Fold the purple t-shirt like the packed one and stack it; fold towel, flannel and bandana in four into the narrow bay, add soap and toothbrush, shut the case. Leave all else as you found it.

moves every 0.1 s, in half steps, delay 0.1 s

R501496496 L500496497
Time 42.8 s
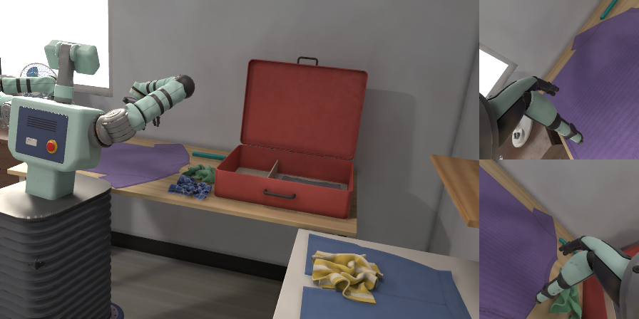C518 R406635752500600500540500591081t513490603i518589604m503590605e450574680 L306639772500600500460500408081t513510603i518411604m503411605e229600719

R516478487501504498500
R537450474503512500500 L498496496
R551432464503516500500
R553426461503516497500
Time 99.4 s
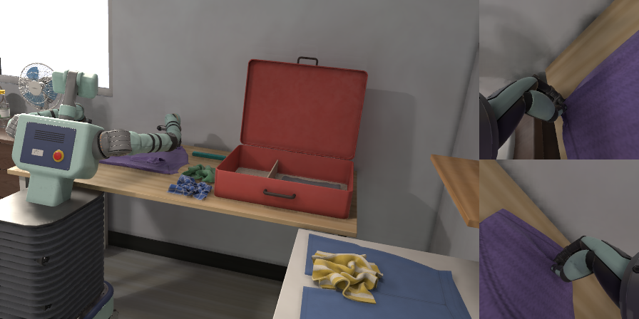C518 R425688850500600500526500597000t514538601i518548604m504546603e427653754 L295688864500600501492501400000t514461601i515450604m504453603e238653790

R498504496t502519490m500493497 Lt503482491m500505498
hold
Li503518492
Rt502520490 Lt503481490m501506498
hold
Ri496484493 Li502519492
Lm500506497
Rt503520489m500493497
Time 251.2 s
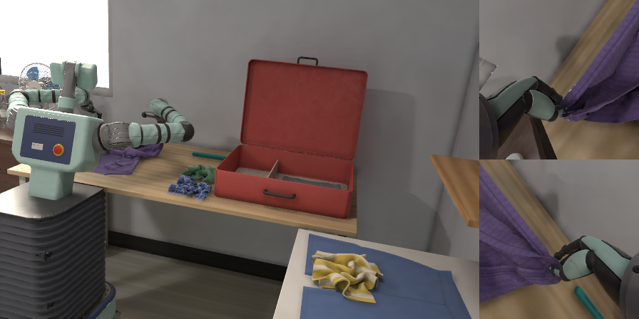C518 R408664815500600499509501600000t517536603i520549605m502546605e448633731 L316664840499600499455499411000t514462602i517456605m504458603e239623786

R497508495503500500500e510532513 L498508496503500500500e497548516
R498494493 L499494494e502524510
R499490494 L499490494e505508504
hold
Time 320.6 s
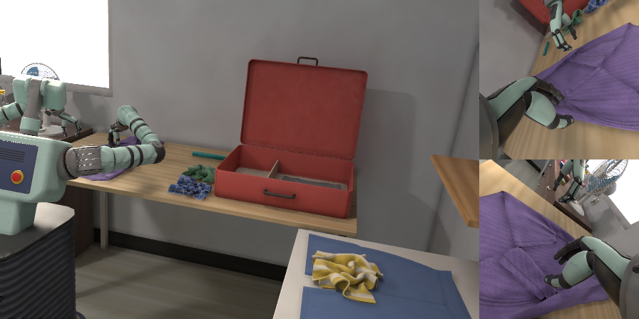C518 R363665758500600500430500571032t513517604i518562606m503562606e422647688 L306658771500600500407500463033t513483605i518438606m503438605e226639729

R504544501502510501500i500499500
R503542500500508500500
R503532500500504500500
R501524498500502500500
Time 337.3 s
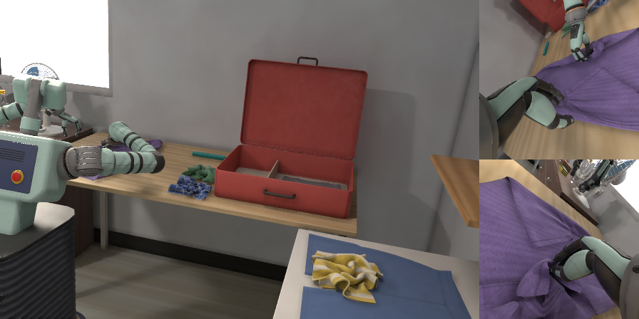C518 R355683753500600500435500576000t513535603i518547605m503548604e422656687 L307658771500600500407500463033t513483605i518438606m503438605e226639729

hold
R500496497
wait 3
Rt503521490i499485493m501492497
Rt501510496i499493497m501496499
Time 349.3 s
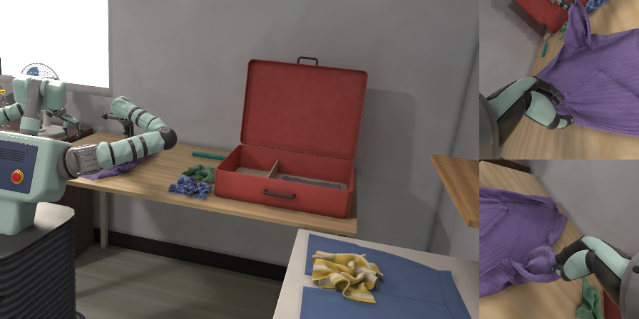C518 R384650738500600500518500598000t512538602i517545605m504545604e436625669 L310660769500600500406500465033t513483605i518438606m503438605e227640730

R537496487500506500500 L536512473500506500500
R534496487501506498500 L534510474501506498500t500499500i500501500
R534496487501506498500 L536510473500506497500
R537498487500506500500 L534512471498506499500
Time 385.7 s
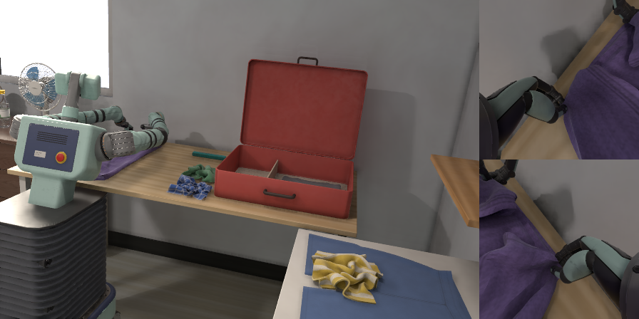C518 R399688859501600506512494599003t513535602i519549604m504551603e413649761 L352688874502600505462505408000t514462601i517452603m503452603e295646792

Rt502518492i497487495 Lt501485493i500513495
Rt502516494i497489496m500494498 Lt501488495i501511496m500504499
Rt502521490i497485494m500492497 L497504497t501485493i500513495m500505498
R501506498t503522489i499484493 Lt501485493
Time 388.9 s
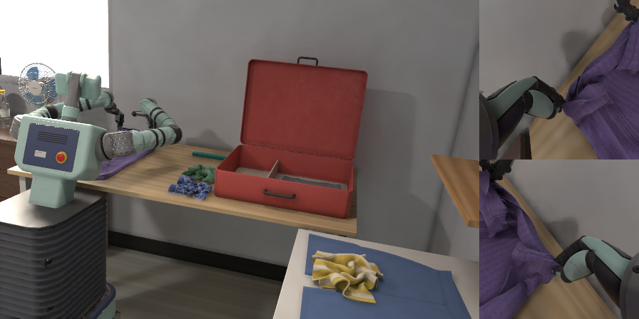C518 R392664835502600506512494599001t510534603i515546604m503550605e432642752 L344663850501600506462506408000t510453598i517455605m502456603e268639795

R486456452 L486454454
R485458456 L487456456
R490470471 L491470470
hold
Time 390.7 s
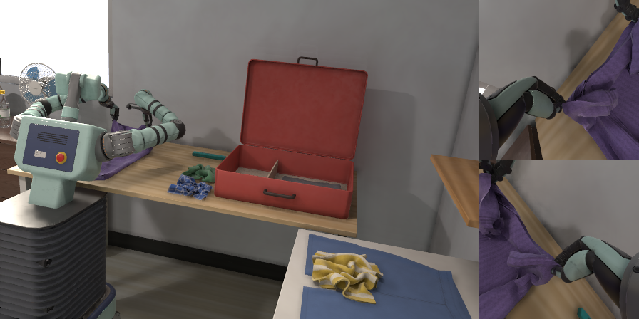C518 R389654824502600504512495599001t510534603i515546604m503550605e435635747 L341654838501600504462504408000t510453598i517455605m502456603e262632793

B460501500
B451502501
B444502501
L498498499 B438502500
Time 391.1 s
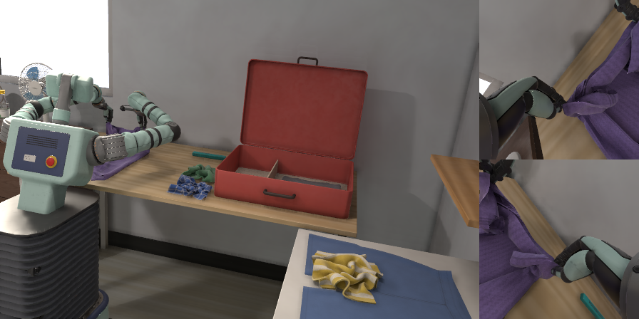C518 R383653806502600505511495599001t510534603i515546604m503550605e431634731 L336653821501600505462505408000t510453598i517455605m502456603e257632777

B436502500
R498496496 B437502500
B438502501
B442502501
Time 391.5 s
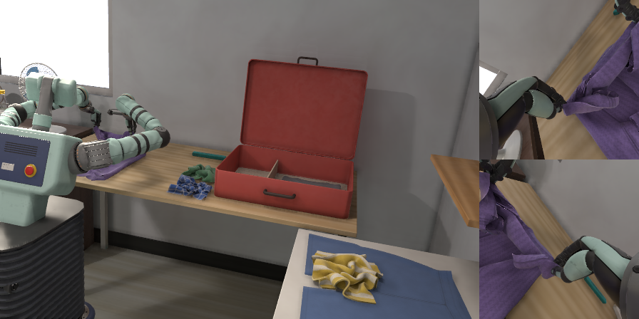C518 R375653780502600505511495599001t510534603i515546604m503550605e423635705 L328653794501600505462505408000t510453598i517455605m502456603e250632750

B449502500
B458502500
B468501500
L500500503500500500500 B478501500
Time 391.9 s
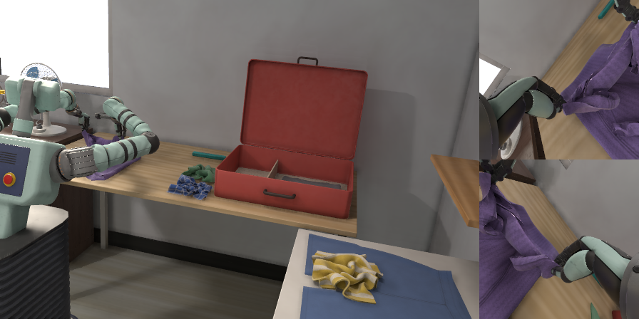C518 R368653758502600505511495599001t510534603i515546604m503550605e416635683 L321653772501600505462505408000t510453598i517455605m502456603e243632728

B490500500
hold
hold
hold
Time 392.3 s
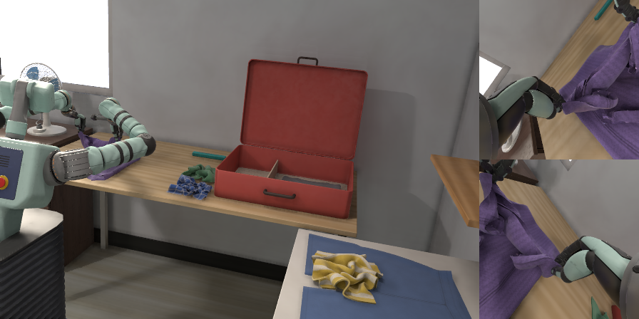C518 R367654753502600505511495599001t510534603i515547605m503550605e414635677 L319653767501600505462505408000t510453598i517455605m502456603e242632723

hold
hold
hold
hold
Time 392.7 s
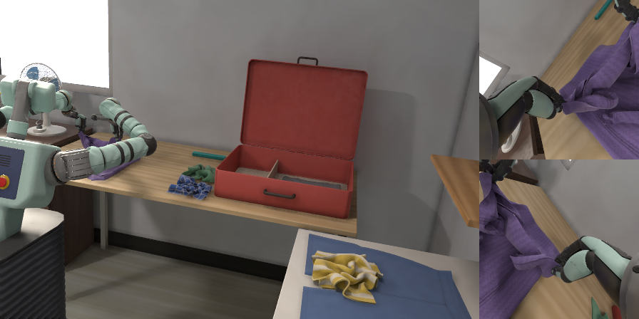C518 R367653752502600505511495599001t510534603i515547605m503550605e414635677 L319653767501600505462505408000t510453598i517455605m502456603e241632723

hold
hold
hold
hold
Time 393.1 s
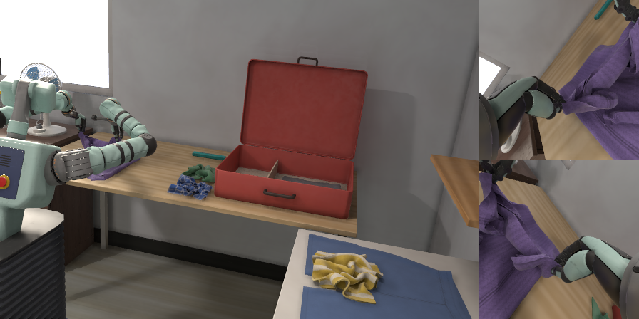C518 R367654753502600505511495599001t510534603i515547605m503550605e414635677 L319653767501600505462505408000t510453598i517455605m502456603e241632723

hold
hold
R498506480 L491506482
R498512465 L483514468
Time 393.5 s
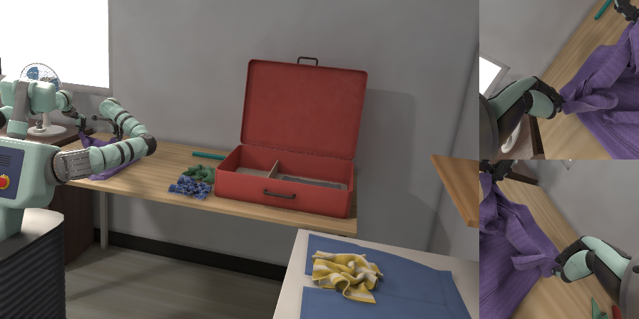C518 R367654752502600505511495599001t510534603i515547605m503550605e414635677 L319653767501600505462505408000t510453598i517455605m502456603e241632723

R498512459 L481516463
R498514459 L481514463
R498514459 L481516463
R496514461 L481518463
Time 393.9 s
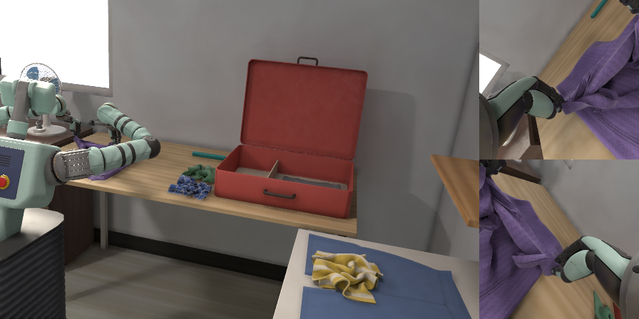C518 R367658744502600505511494599001t510534603i515547605m503550605e419636673 L315657759501600506462506408000t510453598i517455605m502456603e235633722

R495522462 L485522464
R492528462 L490528465
R492530465 L490530465
R492530465 L490530465
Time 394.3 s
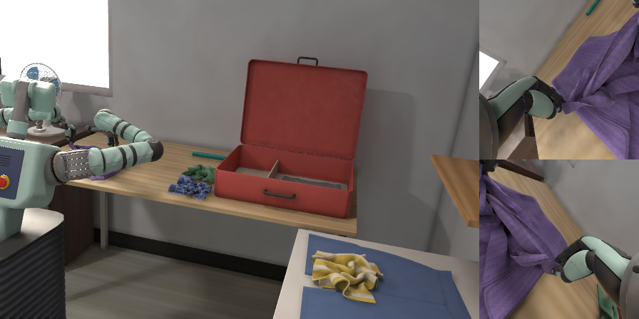C518 R366664736502600505511494599001t510534603i515547605m503550605e423637670 L312664752501600505462505408000t510453598i517455605m502456603e230635720

R491530464 L490530465
R491530464 L490530465
R492530465 L490530465
R492530465 L490530465
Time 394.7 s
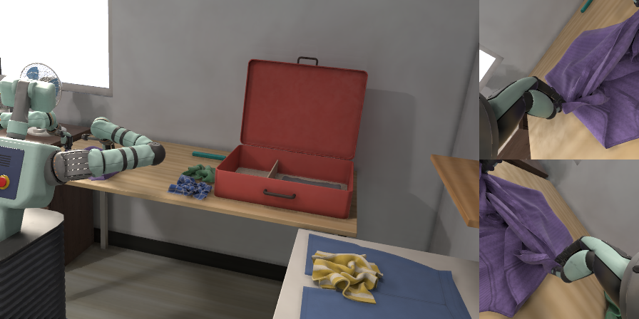C518 R364671728502600505511494599001t510534603i515547605m503550605e425640667 L310671744501600505462505408000t510453598i517455605m502456603e226638719

R491530464 L490530465
R491530464 L488530464
R491530464 L490530465
R493528468 L491528467
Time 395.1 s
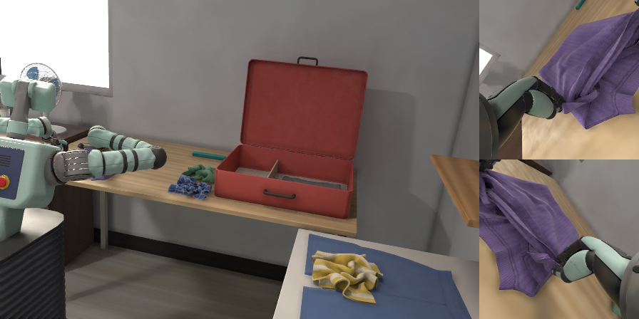C518 R362679721502600505511494599001t510534603i515547605m503550605e427643665 L308679737501600505462505408000t510453598i517455605m502456603e224641718

R495516481 L494516479
hold
R498498496 L500498497
hold
hold
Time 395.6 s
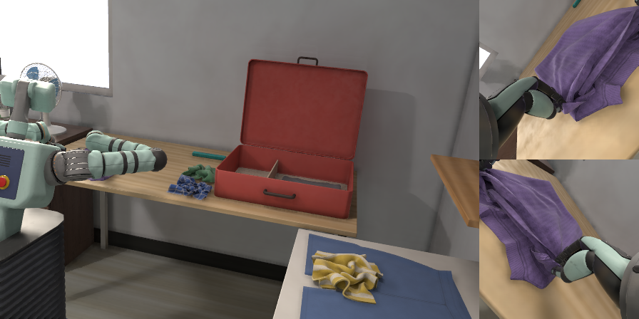C518 R361682717502600505511495599001t510534603i515547605m503550605e427645664 L307682734501600505462505408000t510453598i517455605m502456603e223643718

hold
L500498497501500498500
R499502494 L499502494
R498508490 L499506489
R496510489500502500500 L499510486
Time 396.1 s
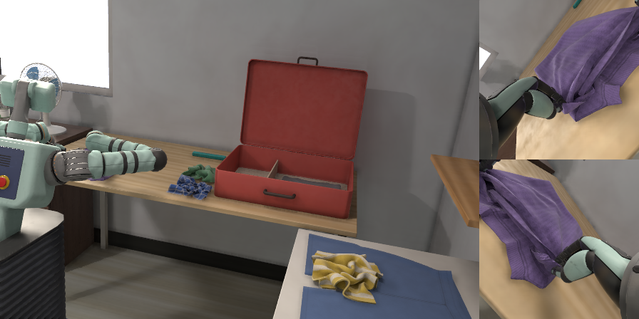C518 R361682717502600505511495599001t510534603i515547605m503550605e427645663 L307683733501600506462506408000t510453598i517455605m502456603e222643718

R496508489 L499510486
R496504492 L498504490498500499500
hold
hold
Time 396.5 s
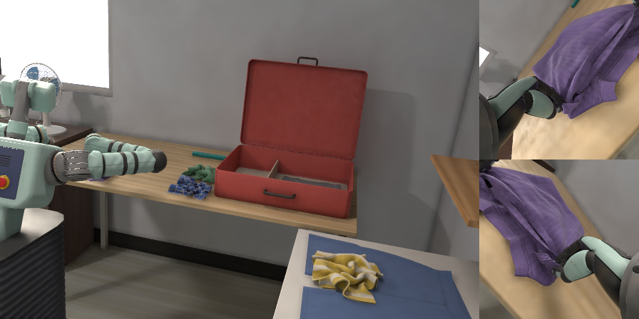C518 R361685715502600505512495599001t510534603i515547605m503550605e427646663 L306685731502600505462505408000t510453598i517455605m502456603e222645717

hold
hold
hold
L500498500
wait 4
R500496497502500501500t505519492i501487495m501492497 L499496494t505493497i500512494m501505498
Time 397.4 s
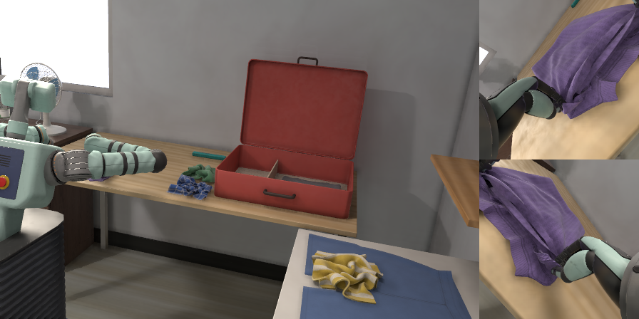C518 R361685715502600505512495599001t510534603i515547605m503550605e427646663 L306685731502600505462505408000t510453598i517455605m502456603e222645717

Rt504506498i502496498m501497498 L499496494502500501500t503507503i500503498m502499500
R498498496t503495501i502503500m501501500 Lt502516506i500497501m501496502
Rt503492501i502506500m500503500 Lt501523506i498491501m501492502
Ri501505501 L498496496t502523507i498493501m500496501
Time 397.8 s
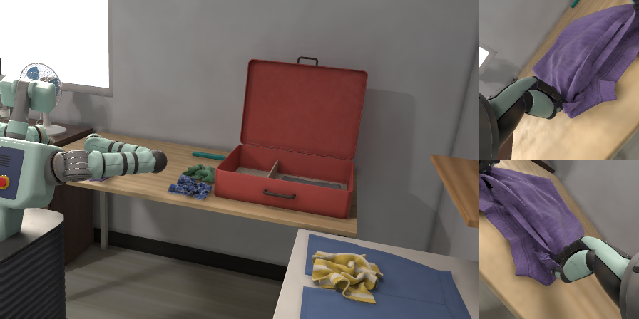C518 R361685715501600506512494599006t512531604i517548605m504550605e428647663 L306685731501600505462506408000t511453598i519455605m503454604e222644718

R498496499t501491501i501508501m500506500 Lt503533507i498486501m500491501
Rt500495500i500505500m500506500 Lt503537507i498485501
R500496497500498500500t500497500i500503500 Lt504541507i498484501m501492502
Rm500501500 Lt501510501
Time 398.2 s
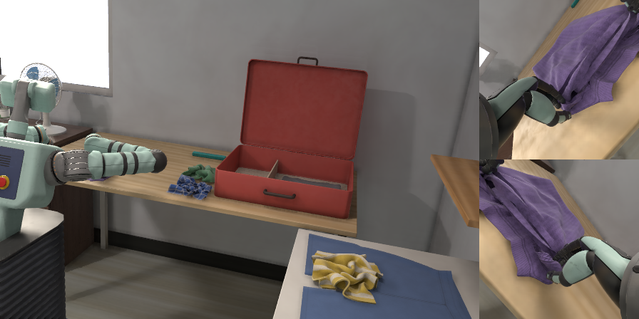C518 R361685715501600506512494599020t513523604i518555605m503556605e428646663 L306685731501600505462506408024t513481605i517443605m503446605e222644718

Rt500501500m500499500 L500496497t499493499
R498498499 Lt499487499i500499500
Lt499490499i500501500
R500488497t500499500 L500488497t500493499i501501500m500502499
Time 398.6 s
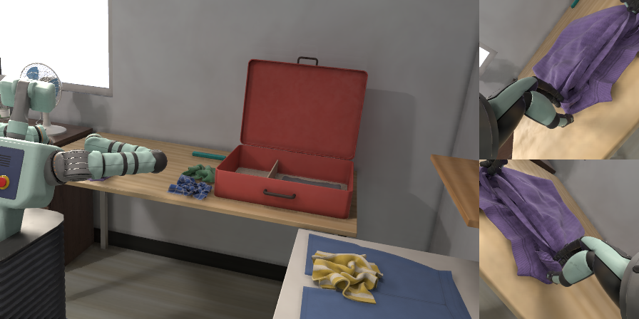C518 R361685715501600505511494599020t513523604i518556605m503556605e428647663 L306685731501600505462506408026t513480605i516439605m504445606e222644718

R498470496t500499500 L498470496t500499500i501500500m500499499
R497456495500502500500i500501500m500501500 L499456494t500499500i501500500m500501500
R497452495t500499500 L499452494499500502500t500495499i500503500m500502500
R499460504497500500500t500501500i500499500m500499500 L502460504t499500500i500501500m500499500
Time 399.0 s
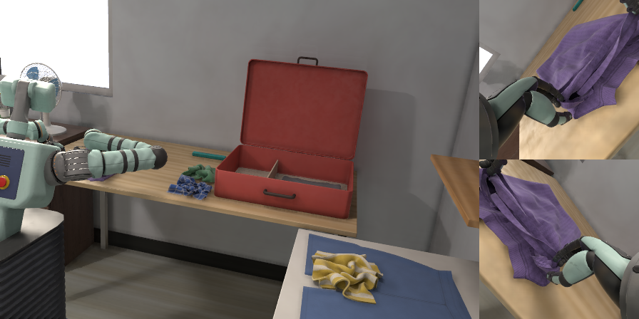C518 R360678714501600505512494599021t513523604i518556605m503556605e428643664 L306678730501600505462505408022t513477604i517439605m504445605e222640718

R501480524t500501500i500499500 L509478520497500500500t500501500i500504500m500499500
R501494540497500500500m500501500 L516494531497502500500t500501500i500504500m500499500
R501498545497500500500t500508499i499495499m500498500 L518498538497502500500
R501496545497500500500t500501500i500499500m500500501 L518498538497500500500t500500501
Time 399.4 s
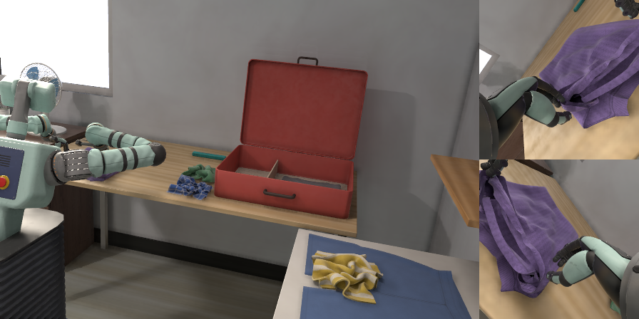C518 R360675721501600503512497599020t513523604i518555605m503556605e426640666 L309675735500600503461503408019t513476604i517444605m504445605e224638718

R501496543499500502500t501508498i500495499m500497499 L518498535t500494499i500503499m500502499
R502496541499500502500t500499501i500500501m500499500 L516496534499500502500t500500501i500501500m500501500
R501496543499500502500t500502500i500499500m500498500 L516496534497500500500t500497499i500501500
R502498535499500502500t501509497i500494498m500496499 L514496527t501488496i500507498m500503499
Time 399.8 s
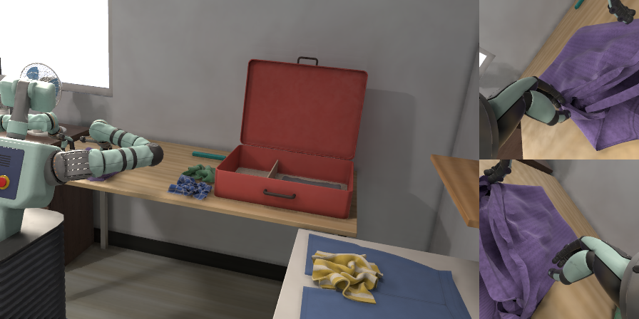C518 R361675731500600500512500599012t513528604i518552605m503554605e423642669 L312675744499600500461500408015t513474604i517446605m504446605e228640720

R500498516500500500500t499500500i500499500m500500501e490516510 L507498514500500500500t500499500i500502500m500502500
Rt499496501i500502501m500499500 Lt500494499i500503500
Lt499506502i500497502
Li500499501
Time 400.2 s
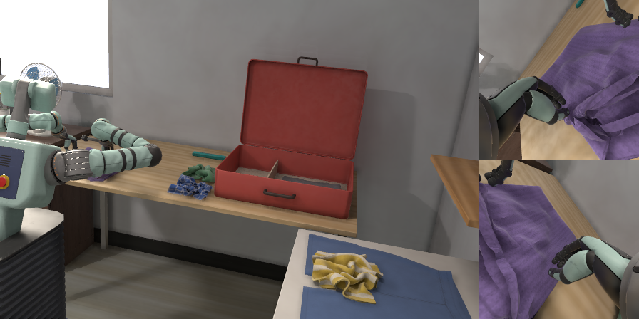C518 R361675734500600500512501599011t513529604i518551605m503553605e421644671 L314675747499600500461500408007t513468603i517449605m504448605e231640721

hold
R500500500 L500500497
Re496502499 Le503506497
Re494496495 L500498497e504502493
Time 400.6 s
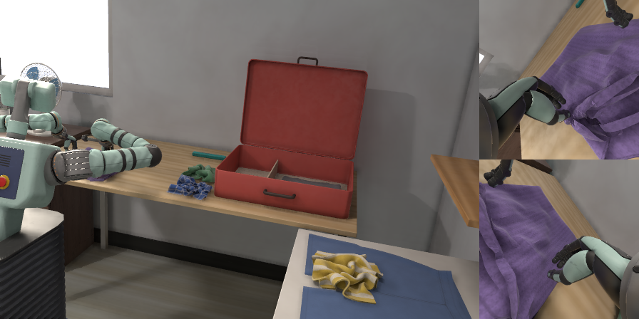C518 R361675735500600500512500599013t512526604i518552606m503552605e421644671 L314675747499600500461500408012t512473604i517448605m504448605e230640721

R498498496e492492491 Le502494488
Re492490488 L500500497e501492486
Re489488485 Le503488484
Re487486484 Le503486481
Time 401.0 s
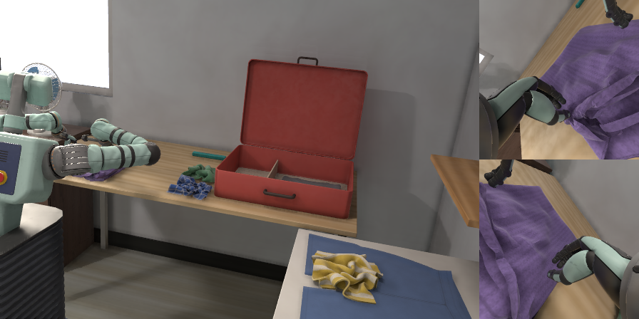C518 R361675735500600500512500599013t512526604i518552606m503552605e420641669 L314675747499600500461500408012t512473604i517448605m504448605e230638718

Re486484483 Le502484478
Re486482483 Le502482478
Re486482483 Le504482480
Re484482484 L500498497e504482480
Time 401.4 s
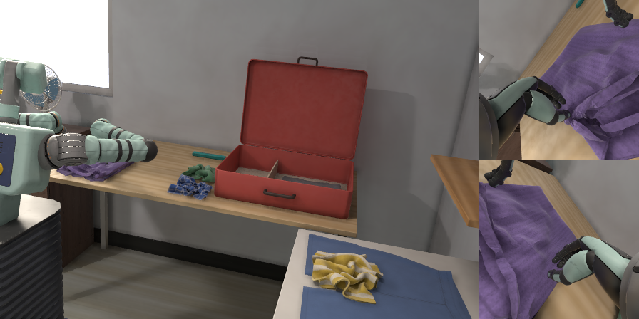C518 R361675734500600500512500599013t512526604i518552606m503552605e418637665 L314675747499600500461499408012t512473604i517448605m504448605e231634714

R501496498e486480486 Le505482481
R500496497e487482487 Le506484484
Re488486490 L498496499e504486485
R498496499e489488494 Le505488488
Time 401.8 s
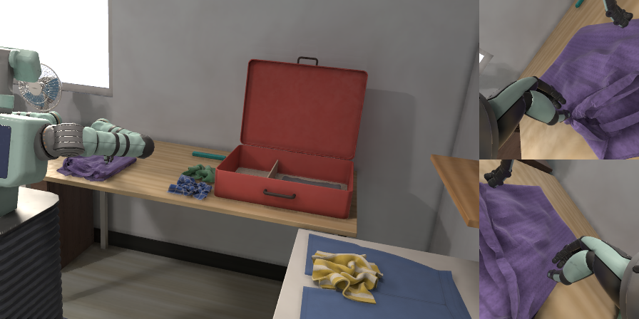C518 R361675734500600500512500599013t512526604i518552606m503552605e415632662 L314675747499600500461500408012t512473604i517448605m504448605e231629710

R498494499e493492496 L500496497
Re496496499 L500494497
hold
hold
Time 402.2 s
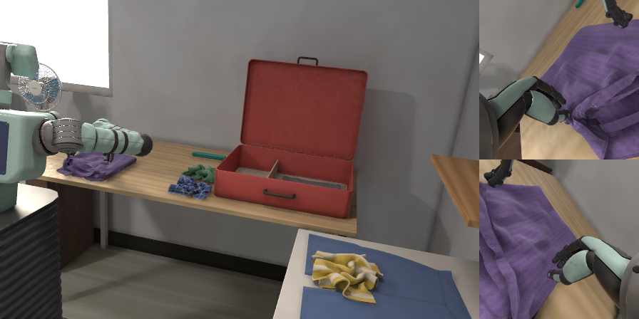C518 R361675735500600500512500599013t512526604i518552606m503552605e414630660 L314675747499600500461500408012t512473604i517448605m504448605e232627708

hold
R500494497
hold
R500498503 L499498504
R504502514 L500502516
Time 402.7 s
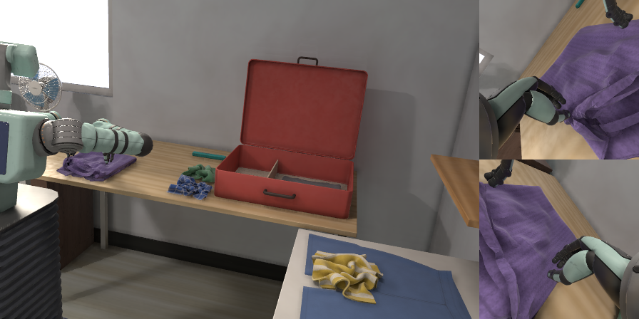C518 R361675734500600500512500599013t512526604i518552606m503552605e414630660 L314675747499600500461500408012t512473604i517448605m504448605e232627708

R506504521 L501506524
R508504525501500498500 L501506527501498498500
R506510521 L501510521
R502522507 L501522508
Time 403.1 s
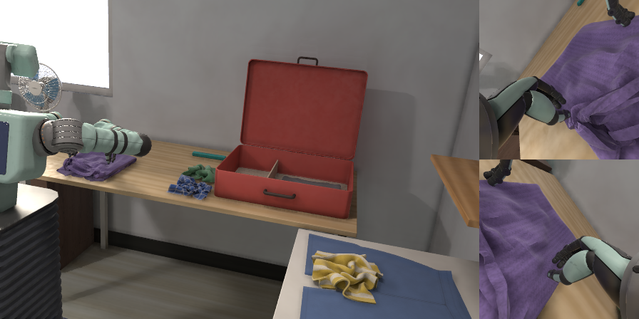C518 R362676739500600500512500599013t512526604i518552606m503552605e412630662 L314677752500600500462500408012t512473604i517448605m504448605e233628708

R498530499 L498530499
R500532497 L500532497
R500526497 L500526497
R500512497 L500512497
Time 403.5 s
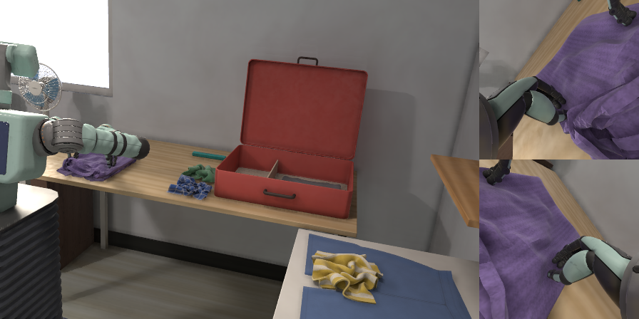C518 R363683740500600500512500599013t512526604i518552606m503552605e410634661 L314683753500600500462500408012t512473604i517448605m504448605e234632707

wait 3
Rt501500500
Rm500501501 L498498499i501499500
R500500497
L500500497
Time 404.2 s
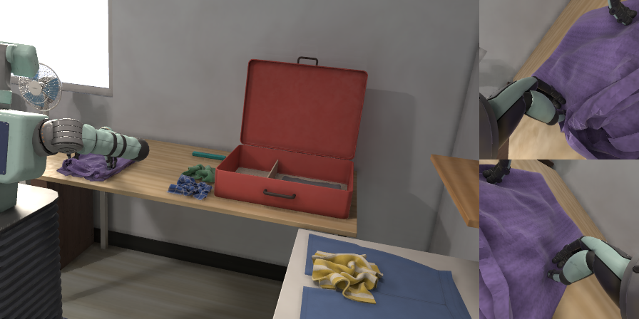C518 R363685740500600500512500599013t513526604i518552606m503552605e410635661 L314685753500600500462500408012t512473604i518448605m504448605e235633707

Ri500500499
R500500500
L498498499
R500500497 L498500499t501501500
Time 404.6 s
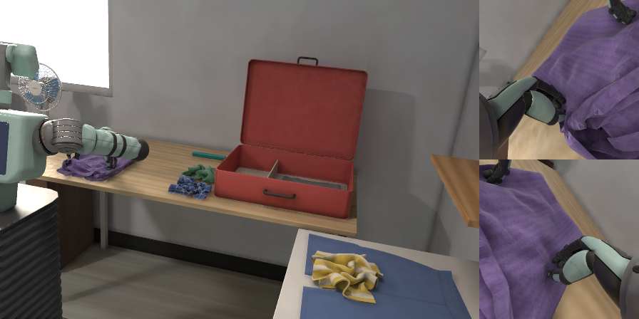C518 R363685740500600500512500599013t513526604i518552605m503552605e410635661 L314686753500600500462500408013t512473604i518448605m504448605e235633707

hold
Ri500500501 Li499500500
hold
Lm500499501
Lt500501501
Rm500501500
R498500490t499500500 L499498492
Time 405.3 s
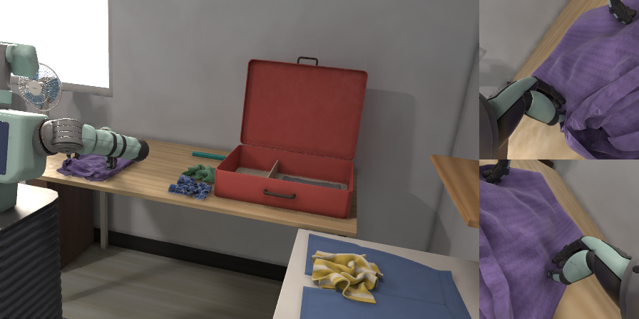C518 R363685740500600500512500599013t513526604i518552605m503552605e410635661 L314686753500600500462500408013t513473604i517448605m504448605e235633707

R494500479 L495500481
R493500474 L493500474
R493500471 L492498472
R493500471 L492498472i501500500
